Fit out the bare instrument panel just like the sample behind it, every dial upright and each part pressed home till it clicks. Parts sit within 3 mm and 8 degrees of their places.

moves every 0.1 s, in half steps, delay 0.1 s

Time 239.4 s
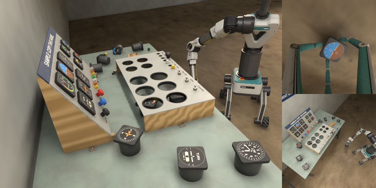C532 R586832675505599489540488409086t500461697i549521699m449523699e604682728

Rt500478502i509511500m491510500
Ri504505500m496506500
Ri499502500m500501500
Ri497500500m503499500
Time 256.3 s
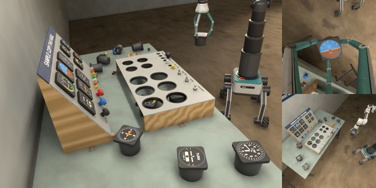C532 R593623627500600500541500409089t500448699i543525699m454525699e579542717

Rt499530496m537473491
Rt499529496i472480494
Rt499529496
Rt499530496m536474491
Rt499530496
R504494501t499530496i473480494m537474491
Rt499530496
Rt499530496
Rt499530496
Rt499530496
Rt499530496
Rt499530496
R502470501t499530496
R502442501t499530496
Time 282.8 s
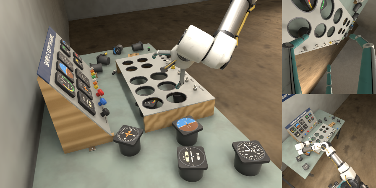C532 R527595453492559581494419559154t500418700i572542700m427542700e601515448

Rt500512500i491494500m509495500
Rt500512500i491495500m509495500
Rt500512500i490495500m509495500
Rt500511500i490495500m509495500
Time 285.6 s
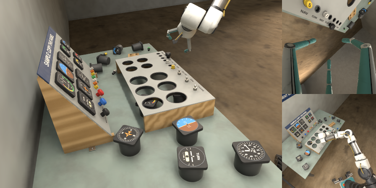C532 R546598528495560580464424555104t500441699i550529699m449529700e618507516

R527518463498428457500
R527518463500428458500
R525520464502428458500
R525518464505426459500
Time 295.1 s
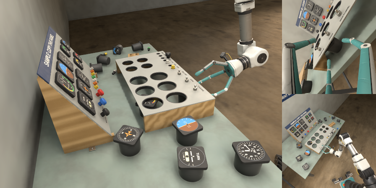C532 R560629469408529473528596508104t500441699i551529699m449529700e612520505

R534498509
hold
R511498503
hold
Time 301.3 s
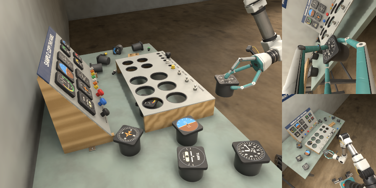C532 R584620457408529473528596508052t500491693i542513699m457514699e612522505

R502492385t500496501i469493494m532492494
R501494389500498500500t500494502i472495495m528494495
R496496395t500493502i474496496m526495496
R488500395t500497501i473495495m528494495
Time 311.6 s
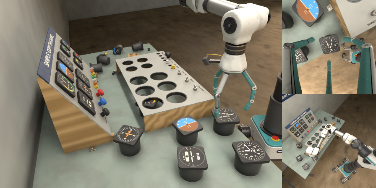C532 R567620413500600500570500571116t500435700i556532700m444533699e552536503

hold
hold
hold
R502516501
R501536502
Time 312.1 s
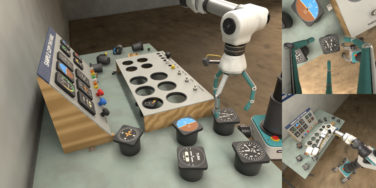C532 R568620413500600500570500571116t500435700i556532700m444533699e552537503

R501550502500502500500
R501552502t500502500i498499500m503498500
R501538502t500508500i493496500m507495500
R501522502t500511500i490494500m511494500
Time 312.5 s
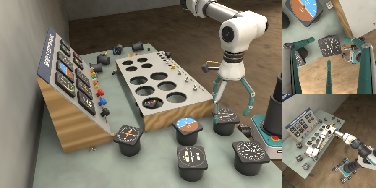C532 R567628413500600500571499571113t500437700i555531700m446532699e553540503

Rt500511500i490494500m511494500
Rt500512500i490494500m511494500
Rt500501500i499500500m501499500
Rt500510499i487492499m514492499
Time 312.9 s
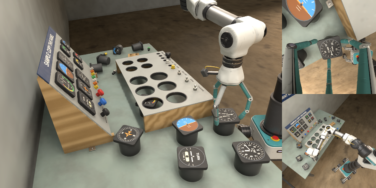C532 R567630413500600500571500571090t500448699i544526700m456526699e553540502

Rt500521497i473484496m528483496
R503492503t500530495i463478492m538477492
R505464509500502500500t500530495
R509428518500506500500
R516392539498516501500
R521370563498526501500t500528496
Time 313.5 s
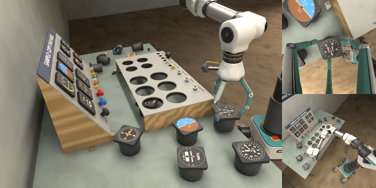C532 R568622415500600500573500568089t500449699i543526700m456527700e551535505

R517368587500536500500
R507374602500544500500
R489398612502548499500
R474422616502550499500i465477491m536476491e516378610
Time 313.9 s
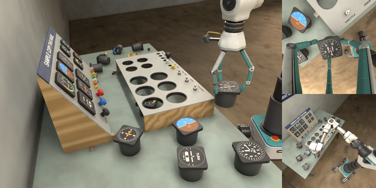C532 R569603430500600499586501550089t500449699i543526700m456527700e550517520

R462450605502546499500
R455472595502542499500
R446488593502540499500
R436494602502544499500
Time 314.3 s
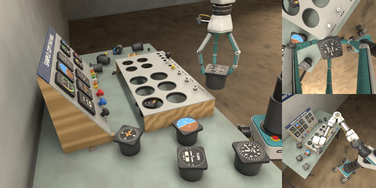C532 R562597446500600500596500528089t500449699i543526700m456527699e554501535

R426494616500550500500
R421492621500552500500
R427492613500550500500
R436494600500544500500i465476492m535475492
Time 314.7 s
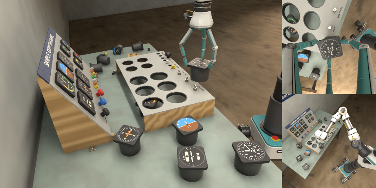C532 R549597464500600500600500500089t500449699i543526700m456527699e562488549

R439496591500540500500
R435498590500538500500e529480543
R419502593501542502500e523490537
R401508596502544501500
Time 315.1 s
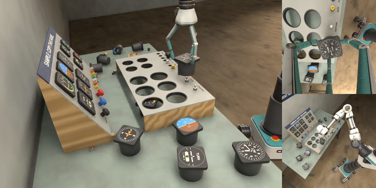C532 R538598479500600500597499477089t500449699i543526700m456526700e567483557

R382516587502542501500
R375524572501536502500
R391532553501526502500
R418536534501518502500
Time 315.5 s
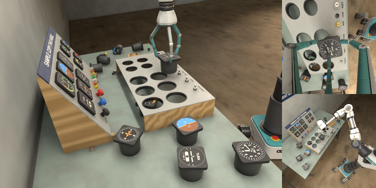C532 R518602491500600500590500457089t500449699i543526700m456526700e567485558

R450528521
R476516511501506502500
R491504505i466476492
hold
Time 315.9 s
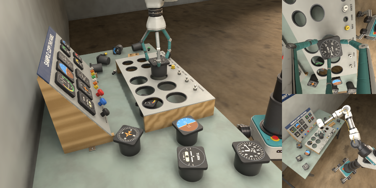C532 R512606494500600500588500453089t500449699i543526700m456526700e565487556

hold
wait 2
R502506501499500498500t500542491i451467483m550467483
R502520501499500496500t500545490i447465481m554464481
R502536501t500546489i447464480m555464480
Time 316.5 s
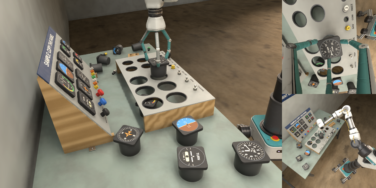C532 R511607494500600500588500452089t500449699i543526700m456526699e564488556

R502548499i447464480
R502558499
R502564499m554463480
R504564501
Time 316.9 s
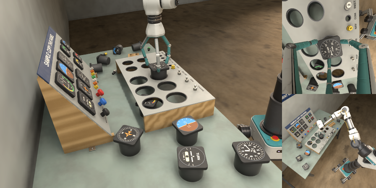C532 R511616494502600500588498452088t500449699i543526699m457526699e562492552

R502558501500500500500
R504552501
R502544501
R505538503
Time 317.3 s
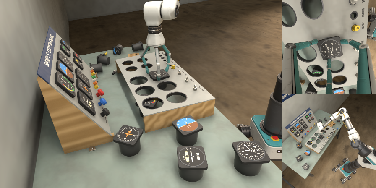C532 R511624494501600499588498452088t500449698i543526699m457527699e559494550

R502534501i445467481m556466481
R502522501
R502508501
R502494501
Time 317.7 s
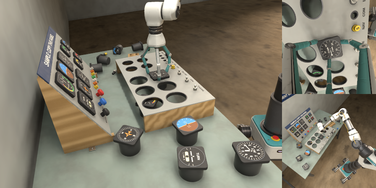C532 R511625494501600499588499453088t500449698i542526699m457527699e559495549

R502482501
R502482501
hold
hold
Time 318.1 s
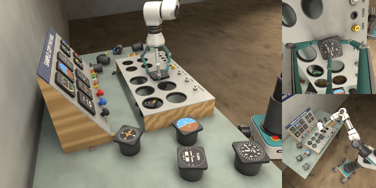C532 R511624494502600500588498453088t500450698i543527699m457528699e560494550

hold
R502490501t500523497i470482494m529481494
R502494501t500501500i500501500m500500501
Rt500499500i501501500m499501500
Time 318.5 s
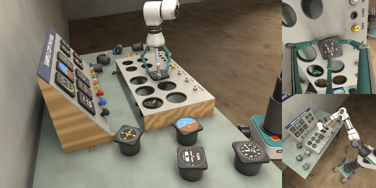C532 R511624494502600500588498453089t500449698i543527699m456528699e560494550

R504490501t500499500i501500500
R504470501t500498500i501500500m500500499
R504450501t500499500
R504436501t500494500i505502500m495502500
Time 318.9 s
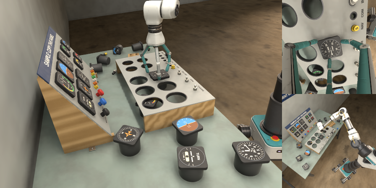C532 R511622494502600500588498453094t500447698i545528699m455529699e561492551

R504436501t500489501i510504500m489504500
R504456501t500485501i514506500m486506500
R502474501t500484501i515508500m485507500
R502490499t500484501i515508500m485508500
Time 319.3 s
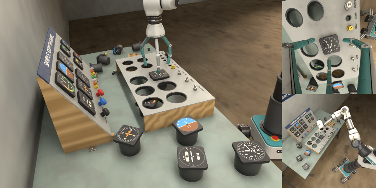C532 R511613494502600500588498452122t500432699i558534700m442534699e563489554

Rt500484500i514508500m485508500
Rt500484500i514508500m486508500
Rt500486500i513507500m488507500
Rm493504500
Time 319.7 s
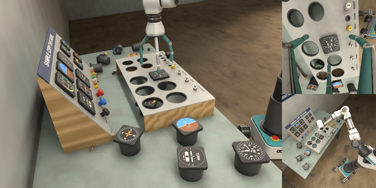C532 R511612494502600500588498453169t500409700i578546700m421546699e563490554

hold
B501500500
B508504500
B518512500
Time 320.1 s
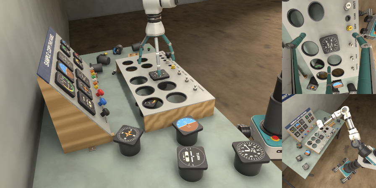C532 R511612494502600500588498453175t500404700i584548700m417548699e563490553

B529520499
B539526499
B547530499
B552533500
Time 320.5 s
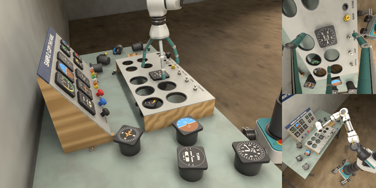C532 R519612480502600499588498452175t500404700i584548700m417548699e573489538

B553534500
B553534500
B550532499
B545528499
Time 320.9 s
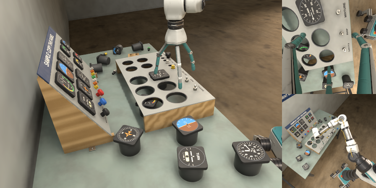C532 R533612457502600500588498452175t500404700i584548700m417548699e586489514

B537523500
B527517500
B515510500
hold
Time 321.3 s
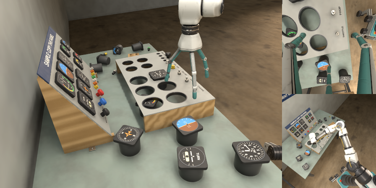C532 R541612442502600500588499452175t500404700i584548700m417548699e592490501

hold
hold
hold
hold
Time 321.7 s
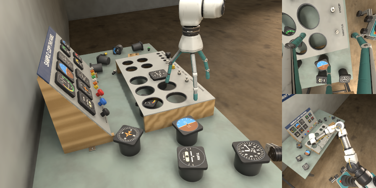C532 R540613442502600500588498452175t500404700i584548700m417548699e592490501

hold
hold
hold
hold
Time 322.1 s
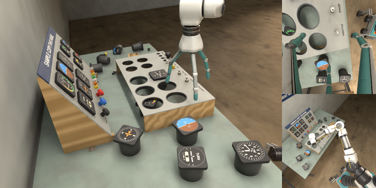C532 R541612442502600500588498452175t500404700i584548700m417548699e593489501

hold
R494492502509488510500
R487486504516474520500
R481480506528458531500
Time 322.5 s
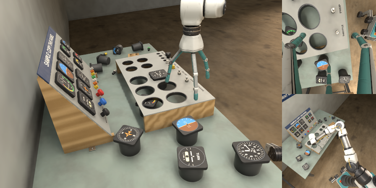C532 R540612442498600503590504457175t500404700i584548700m417548699e593488500

R475478507534452536500
R477480507534454536500
R477482507530458531500
R479484506531462528500
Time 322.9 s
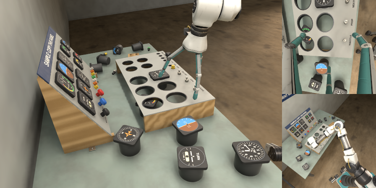C532 R534608445476595518595527484175t500404700i584548700m417548699e593484496

R479484506533462526500
R481486506536464525500
R479486506538466524500
R479486506538468522500
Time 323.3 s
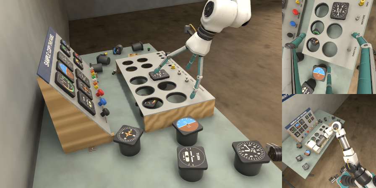C532 R529606446459586529591540510175t500404700i584548700m417548699e591483490

R478486509540468522500
R476486509546466522500e477528457
R474484510553464524500e473538452
R474484510552466522500
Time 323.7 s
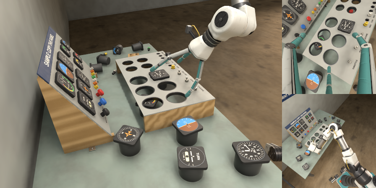C532 R523603449442572539581545537175t500404700i584548700m417548699e588486484

R478486509547472519500
R486490508533482513500
R493494504519490509500
hold
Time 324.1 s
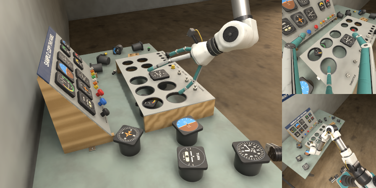C532 R519600450431557545571542556175t500404700i584548700m417548699e586490478

R501496502502498501500
hold
hold
hold
R504496499500482500500
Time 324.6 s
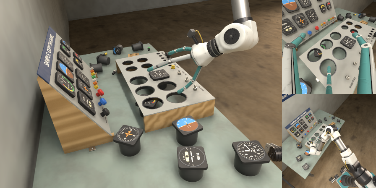C532 R519600450431556545571541557175t500404700i584548700m417548699e585490478

R505496494498462499500
R506494492497448497500
R508494493497442497500
R508496491497444497500
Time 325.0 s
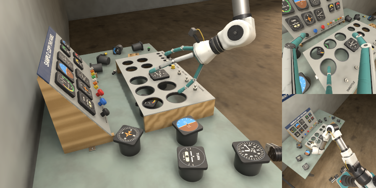C532 R519600448422557527556542572175t500404700i584548700m417548699e589483480

R508498491499446498500e521468527
R506498492500450500500e517480530
R507498494499450502500
R504498493499448504500
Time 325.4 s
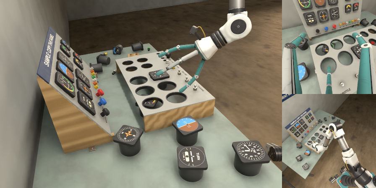C532 R519600444418557503532542585175t500404700i584548700m417548699e592478485

R503498491498444509500
R503500491501442510500
R502504491499446511500
R491522490498460515500
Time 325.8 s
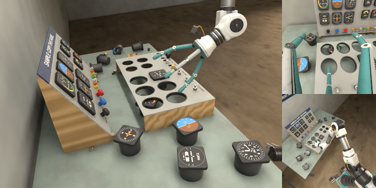C532 R519599441418552478503543590175t500404700i584548700m417548699e594478491

R478544488495478518500
R466564485494490523500
R459570481492498523500
R455566480490500524500
